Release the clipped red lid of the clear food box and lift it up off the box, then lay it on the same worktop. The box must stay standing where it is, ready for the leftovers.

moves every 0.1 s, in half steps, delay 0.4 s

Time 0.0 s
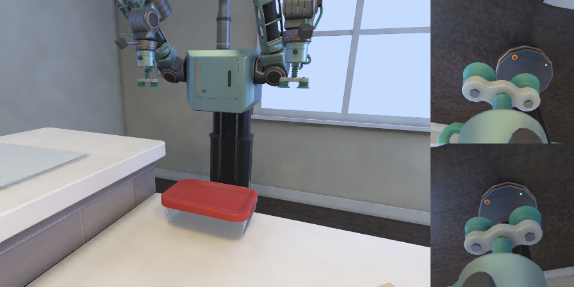C515 R446511460500600500407500538040e419434525 L549508420500600501407500537040e538423490

hold
R500504500 L500504500
R500516500e500516500 L500516500e500516500
R500532500e500534500 L500532500e500534500
R500546500e500546500 L500546500e500544500
R500556500e497548497 L500556500e497548497
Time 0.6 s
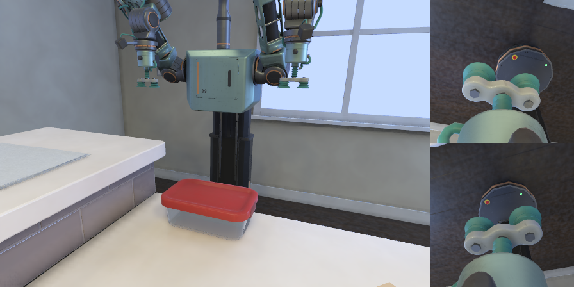C515 R446511460500600500407499538040e419434525 L549508420500600501407500537040e538423490

R500550500e498546499 L500550500e498546499
R500544500e500544500 L500544500e500544500
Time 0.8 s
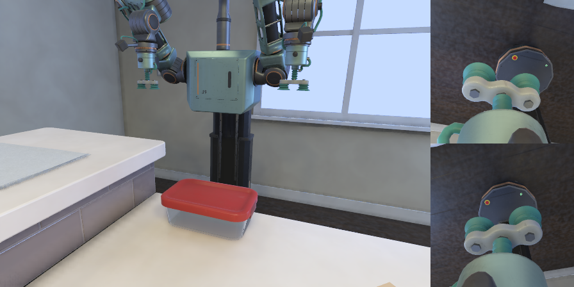C515 R446513461500600500407499538040e419435524 L549511420500600501407500537040e538424490

R500542500e500544500 L500542500e500542500
R500540502e500542500 L500542502e500542500
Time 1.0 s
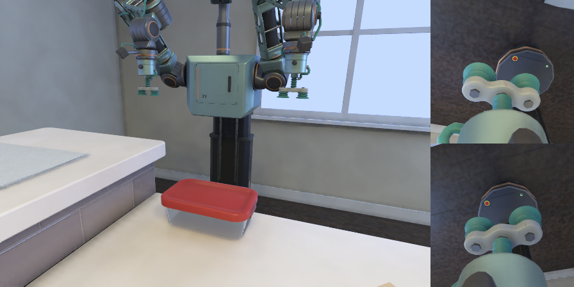C515 R446519460500600500407499538040e419440524 L549516420501600501407500537040e538429490

R500542500e500542500 L500542502e500542500
R500540500e500540502 L500538500e500540502
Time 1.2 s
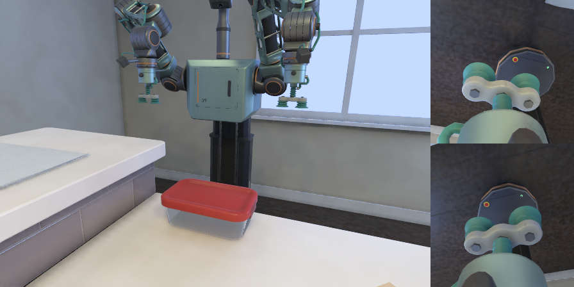C515 R446524460500600500407499538040e419445524 L549521420501600501407500537040e537434490

R500530500e503536503 L500530500e503538505
Re503522505 Le503524505
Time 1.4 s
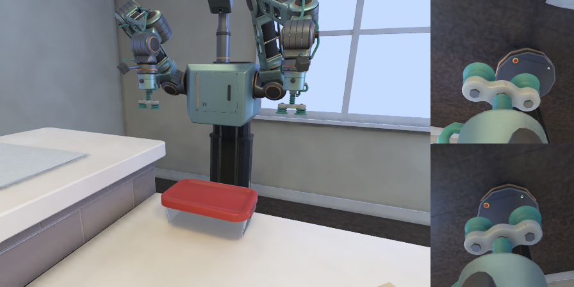C515 R446529460500600500407499538040e419449524 L549526420500600501407500537040e538439490

R500502502
hold
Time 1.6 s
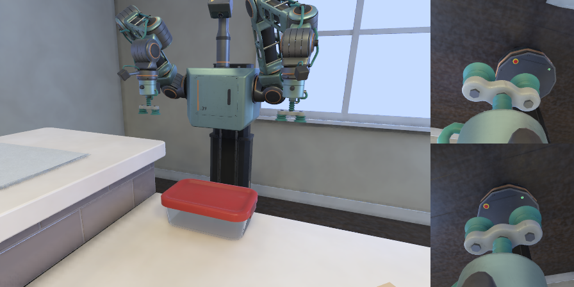C515 R446533460500600500407499538040e419454524 L549530420500600501407500537040e537443490

hold
hold
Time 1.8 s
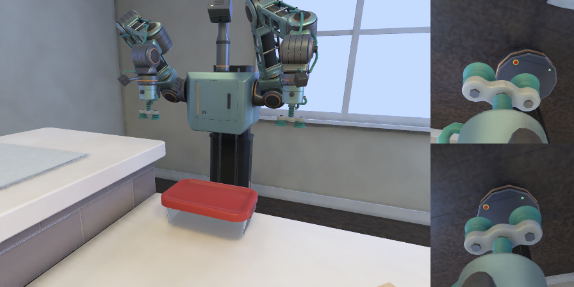C515 R446536460500600500407500538040e419458524 L549533420501600501407500537040e538447490

hold
Re490512492
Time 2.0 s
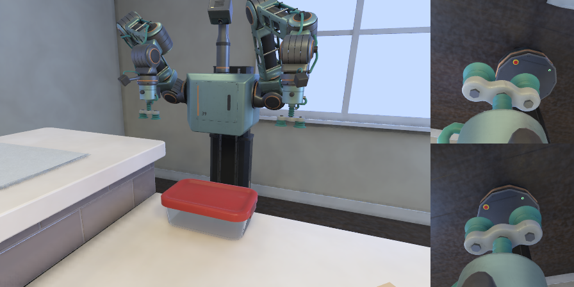C515 R446536461500600500407500538040e420459525 L549533420500600501407500537040e538448491

Re480524485
Re474532480 L498500500
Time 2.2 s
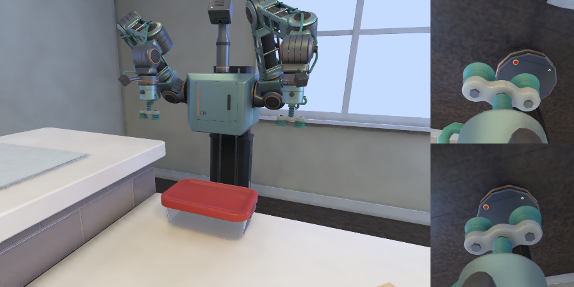C515 R446536461500600500407500538040e419459525 L549533420500600501407500537040e538448491

R500502498498500500500e477532481 L496502499
R506510492492500502500e487518491 L486502493
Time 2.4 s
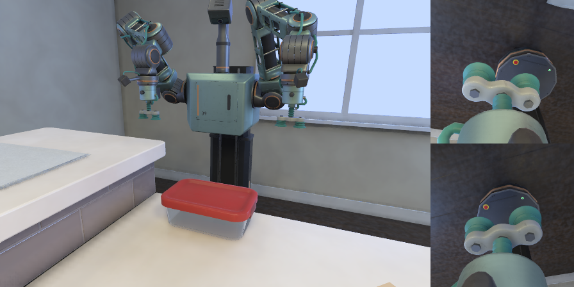C515 R446536461499600500407499538040e419459525 L549533420500600501407500537040e538448491

R517518485486498503500 L472504487
R528528479477498508500 L457506478
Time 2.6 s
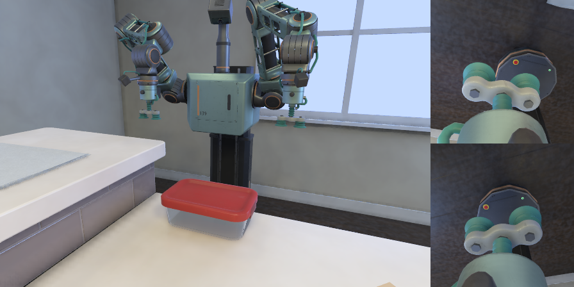C515 R446536461500600500407500538040e417461523 L549533420500600501407500537040e538448491

R534534473471498509500 L448510472
R537536468468496510500 L438512468
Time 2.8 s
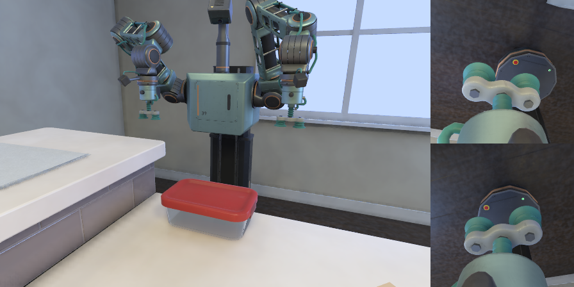C515 R446536460499600499407500538040e414464521 L548533420501600501407500537040e538448490

R541536465464496511500 L434514467
R543534466463496509500 L434516467
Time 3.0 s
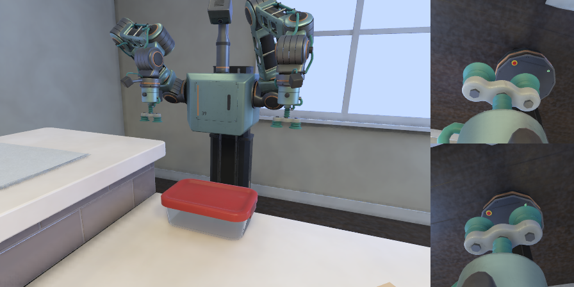C515 R448539458498600493407500537040e414465521 L545533418501600501407500537040e537449490

R545530466463496509500 L436516467
R544528464464496511500 L436518469
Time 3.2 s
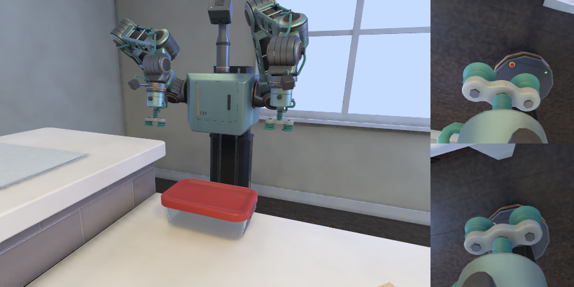C515 R452542455494598482407501536040e415466520 L539535415501600501407500537040e537451487

R546526463464496511500e544516468 L436520469499500502500
R548524463464496511500e549520467 L436522469
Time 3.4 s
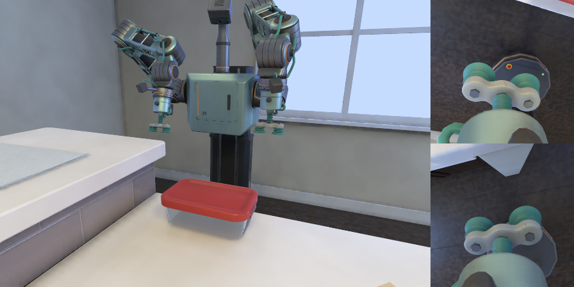C515 R456546451490595469406501535040e417467518 L532536411501600501407501537040e536453485

R548522461462496512500 L436524467
R550522461462496512500 L436528469
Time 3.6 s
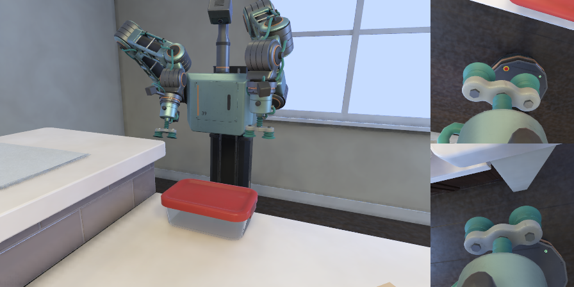C515 R461549448487590457406502533040e420469515 L525538408501600501407501537040e535456481

R551518458464496511500 L439530470
R551518456464496511500 L441534472
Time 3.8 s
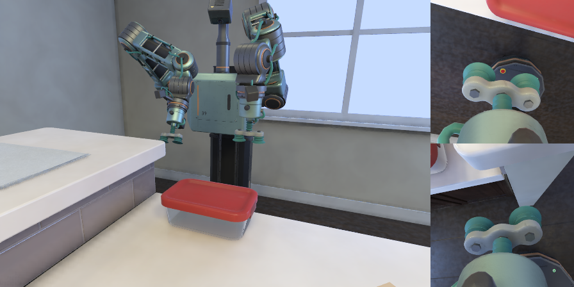C515 R466552444485583446405503531040e425470512 L518540404501600501407500537040e533460478

R550518454464496511500e577542470 L443536471
R551518450462496512500e561562466 L450536475
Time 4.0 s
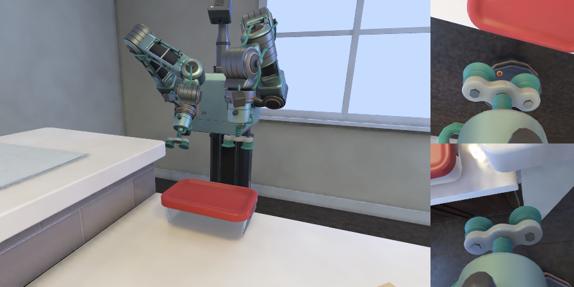C515 R471554440482574435404503529040e431472509 L511543401501600501407500537040e532464474

R553518447462496512500e553578464 L460534479
R554518445464496511500e549590465 L471528485
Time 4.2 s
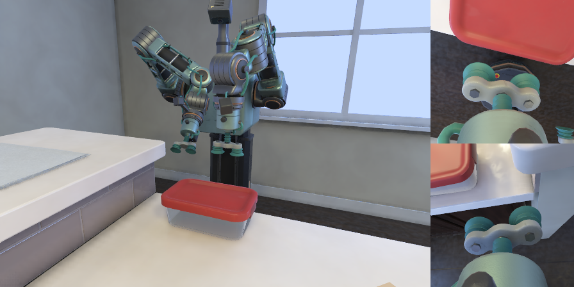C515 R476556435480564426404503528040e439475505 L505546398500600501407500537040e531469470

R556518445464496511500e548596469 L481520490
R551518450466496511500e535592477 L491510496
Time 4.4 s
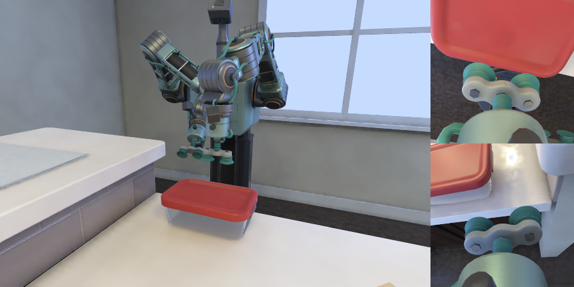C515 R482558430479553418403502526040e447479502 L499550394500600501407500537040e529475467

R543516458471498509500e516588483
R531514469479498505500e503572487
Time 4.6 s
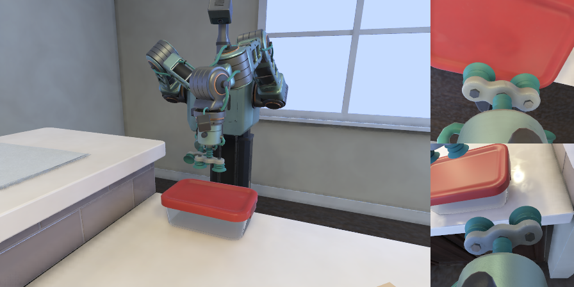C515 R487560425479541411403502524040e452487499 L495553392500600501407500537040e528481464

R521512478484498504500e498552492
R511506487491498504500e495530495
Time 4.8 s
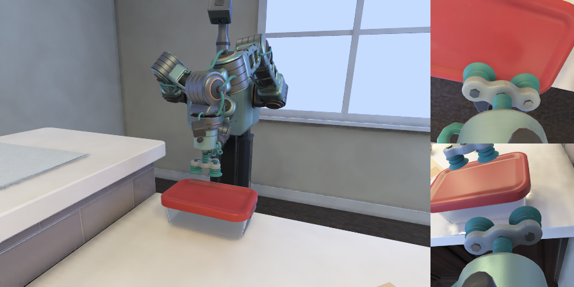C515 R493562419479529407403501523040e457496496 L494555391500600501407500537040e527484463

hold
R500498500498500500500
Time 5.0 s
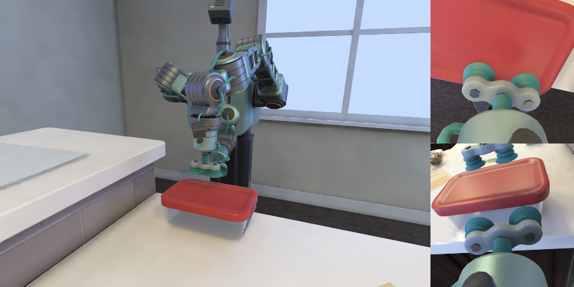C515 R498564415479520404402500522040e459506494 L494555391500600500407500537040e527485462

hold
R500500500
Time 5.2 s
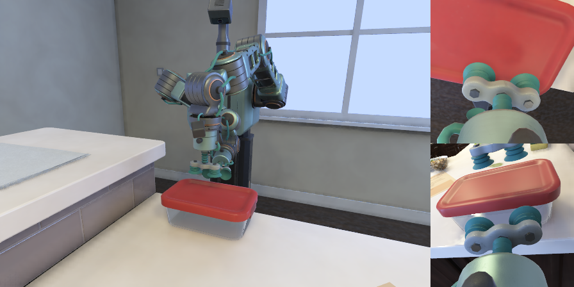C515 R500565413479515403402500521040e459511493 L493555391500600500407500537040e527485462

R500502498500500500460
R496514493498504500500e500522498 L500504500
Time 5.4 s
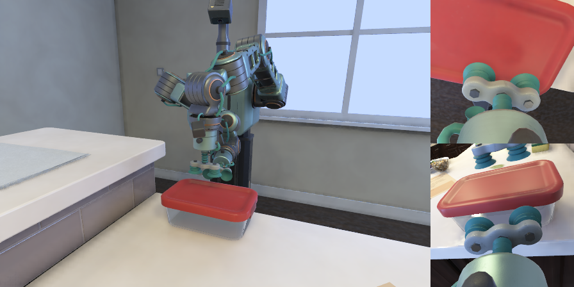C515 R500565412479514403402500521040e459513493 L494555391500600500407500537040e527484462

R490528486494508501500e499544494 L500506502
R485540475490512502500e500562498 L500510502
R482542470488516503500e502570500 L500512502
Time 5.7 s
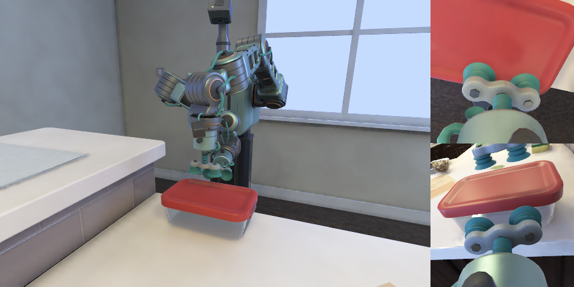C515 R500565412479514403402500521040e459513493 L494555391500600500407500537040e527484462

R481534468489516505500e499566502 L500514502
R484520469489516505500e501556504 L500512502
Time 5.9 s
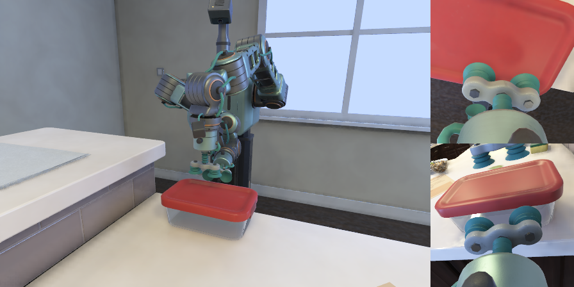C515 R500566411477513404403500523000e459515492 L494556392500600500407500537040e527485462

R485510473e497536505 L501512504
R491502480496502501500e496514501 L501514504
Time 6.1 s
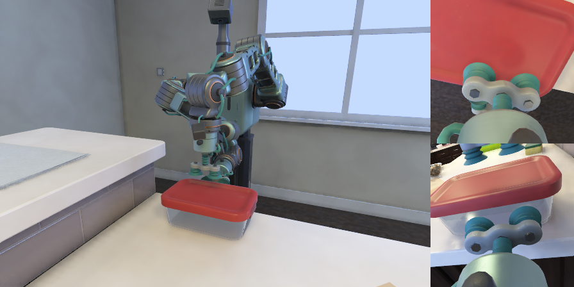C515 R498571408472509404404500528000e459521492 L494557392500600500407500537040e527485462

R492498484e496504501 L501512504
R494500485e498504500 L500510502
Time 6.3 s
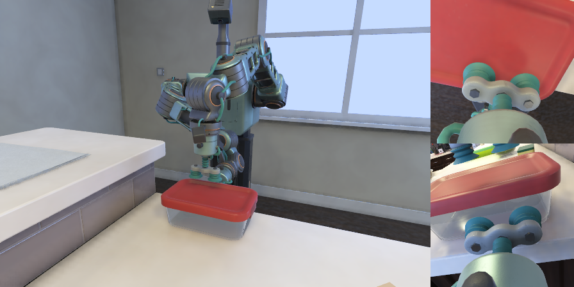C515 R496574405466505406406499534000e459528492 L494558392500600500407500537040e527485462

R495500487 L500506502
R496500491 L500504500
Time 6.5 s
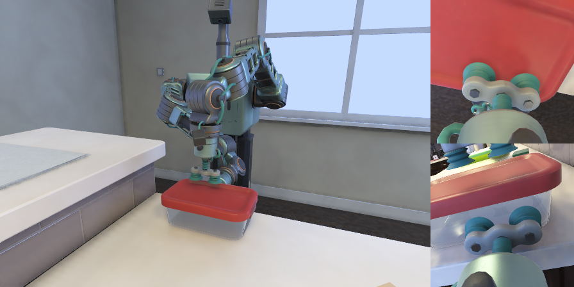C515 R495575402463503407407500537000e460533493 L494560392500600500407500537040e526485463

L500502500
R500500498
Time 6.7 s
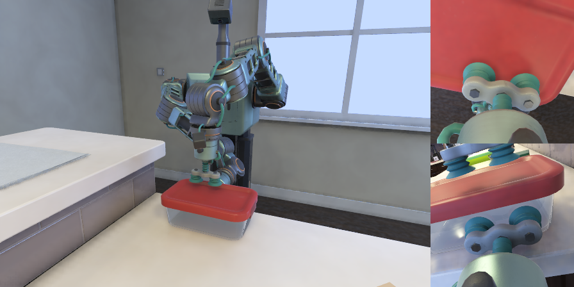C515 R494575400463502407407500537000e459533493 L494561393500600500407500537040e526486463

hold
hold
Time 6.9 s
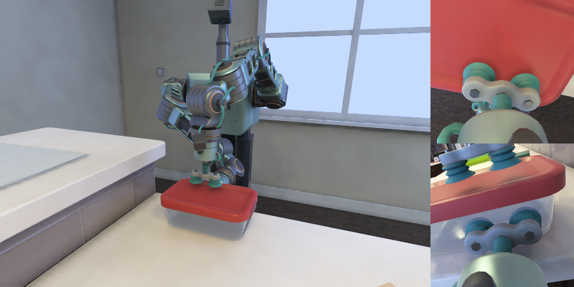C515 R494575399463502407407500537000e459534493 L494562393500600500407500537040e526486463

R501502504 L500506500500500500460
R504504507 L500510500
L500510500
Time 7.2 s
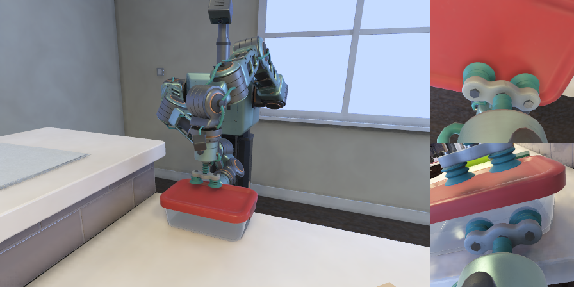C515 R494575399463501407407500537000e460534493 L494562393500600500407500537040e526486463

L500508500
L500506500
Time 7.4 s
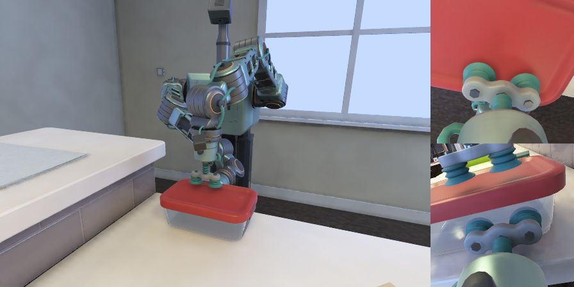C515 R494575399463501407407500537000e460534493 L494562393500600500407500537040e526486463

L500506500
L500506500
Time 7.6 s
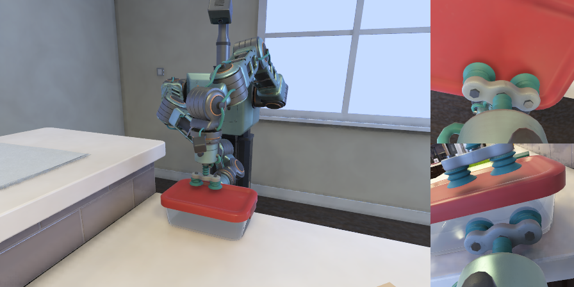C515 R494575399463501407407500537000e460534493 L494563393500600500407500537000e525486462

L500506500
L500504498
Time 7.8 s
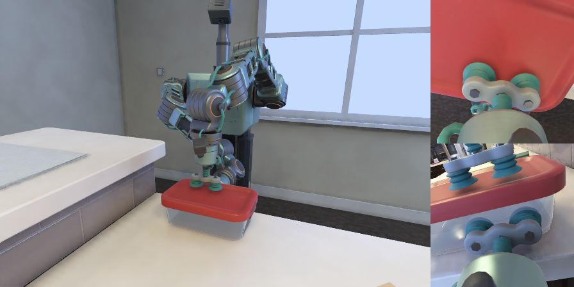C515 R494575400463501407407500537000e460534493 L494564393500600500407500537000e525487462

L500504498
L500500500
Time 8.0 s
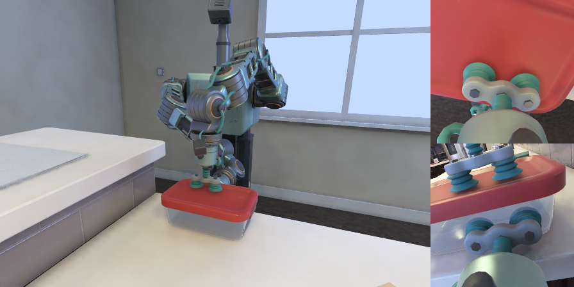C515 R494575400463501407407500537000e460534493 L494565393500600500407500537000e525487462

L500494500
R500500500 L500488498
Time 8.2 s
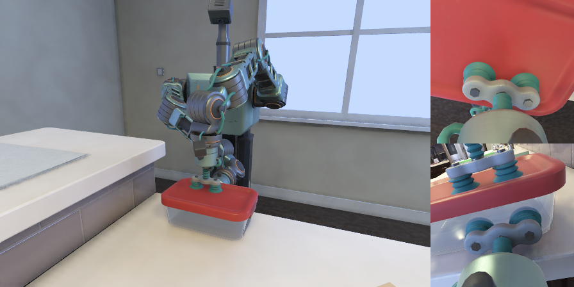C515 R494575400463501407407500537000e460534493 L494565393500600500407500537000e525487462

L500482500
L500476500
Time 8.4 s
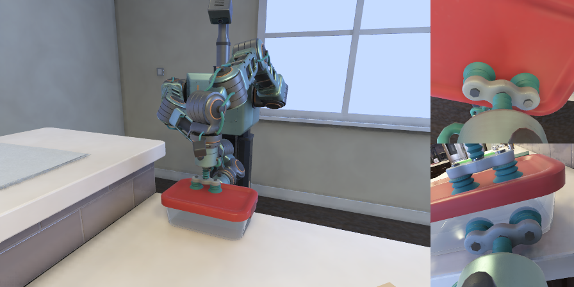C515 R494575400463501407407500537000e460534493 L494565393501600500407500537000e525488462

L500474500
L500482498
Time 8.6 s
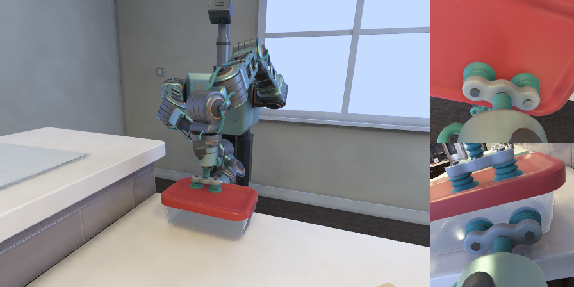C515 R494575400463501407407500537000e460534493 L494564393500600500407500537000e525487462

L500492498
hold
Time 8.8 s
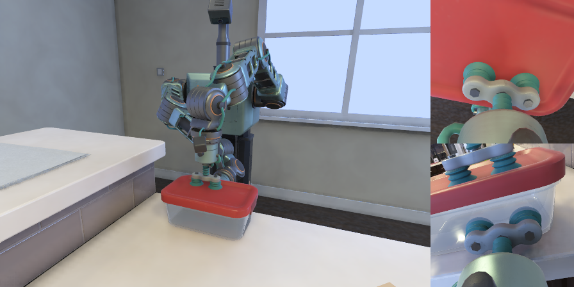C515 R494575400463501407407500537000e460534493 L494562393500600500407500537000e526486462

hold
R500502500502498500530 L518492491
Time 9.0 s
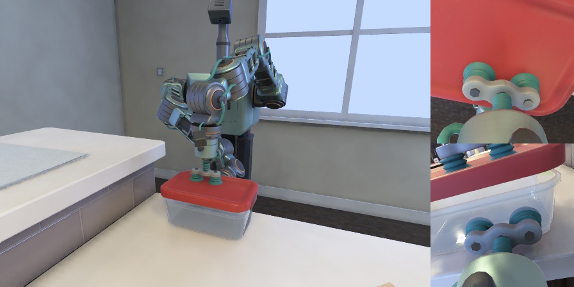C515 R494575400463501407407500537000e460534493 L494560393500600500407500537000e526485463

L539482484498500500500
L563480474
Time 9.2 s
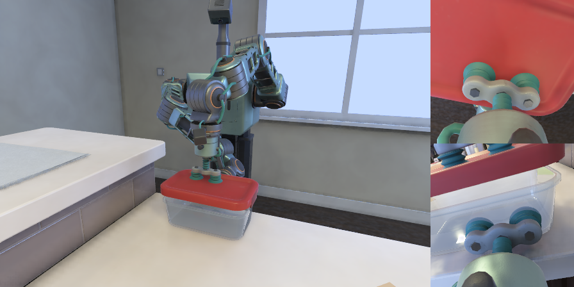C515 R494575400463501407407500537000e460534493 L494559393500600500407500537000e526485463

L578484468
R504500507504498499500 L590488463
R507498519504496499500 L593490460
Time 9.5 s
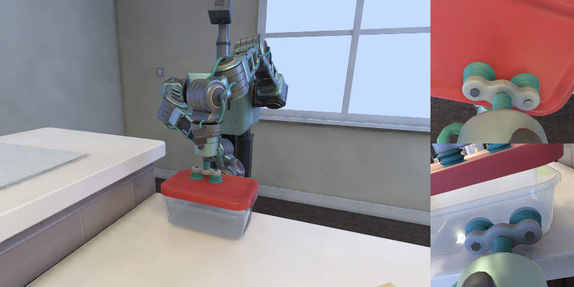C515 R494575400463501407407500537000e460534493 L495559392500600500407500537000e527484463

R513496534503494497500 L595494459
R516494546505492497500 L595498461
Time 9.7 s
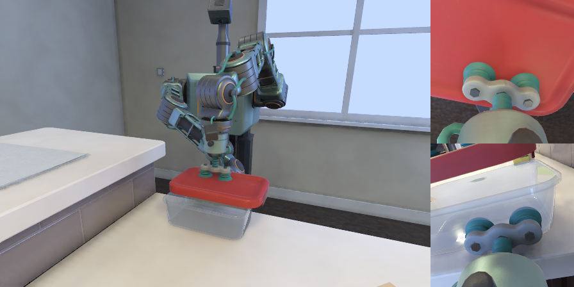C515 R494575400463501407407500537040e460534493 L501556390500600499407500537000e530483462

R518490555508488498500 L595504461498500500500
R516486562508488498500 L593514462
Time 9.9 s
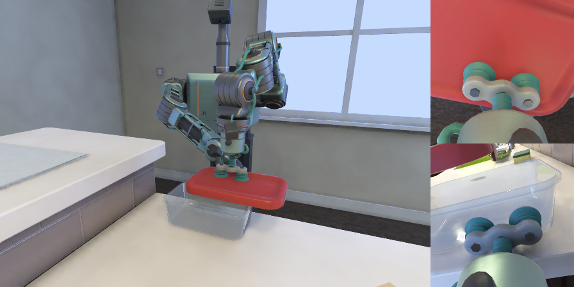C515 R495575400464502407407499536040e459534493 L511555386500600500407500537000e535482460

R513484559506490499500 L588530463
R511484551506492499500 L576548466
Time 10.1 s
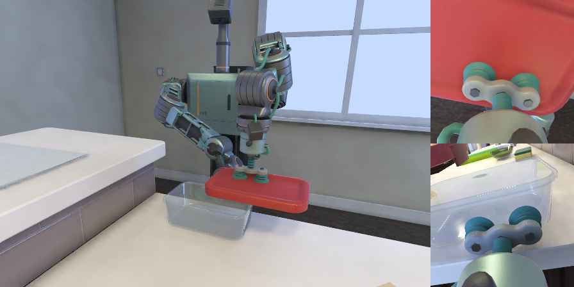C515 R496575404466504406406500534040e456533493 L521554382500600500407500537000e541484457

R508486539504492499500 L550564477
R505490528502494500500 L524570488
